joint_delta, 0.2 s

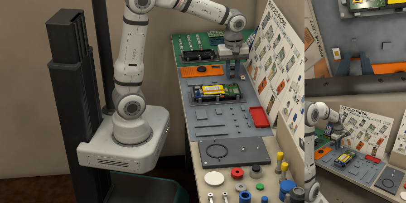R joints -30 5 114 1 62 102, 418 208 24, -1 1 -100, -95 -30 0, 21. Torso joints 246. Camera 584 -1363 930, -25 80 -55, 96 26 -6

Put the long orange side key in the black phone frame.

R508490491500519492494
